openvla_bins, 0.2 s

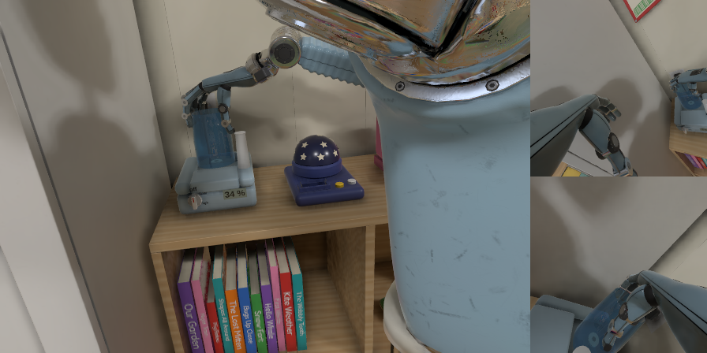R -127 -123 833, -7 91 42, -94 -21 28, 85, tips 16 38 128, 25 137 127, 6 141 127, -11 137 123, -28 135 107. L -173 -231 399, 9 93 36, 76 17 -63, 108, tips 16 -23 126, 25 -155 127, 6 -155 127, -11 -156 122, -28 -156 103. Camera 343, -9 -93 -36

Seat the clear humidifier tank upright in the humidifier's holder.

128 132 129 128 128 128 165 128 128 128 128 128 128 128 128 128 128 128 128 128 128 128 128 128 128 128 128 128 255 128 128 128 128 128 128 128 128 128 128 128 128 128 128 128
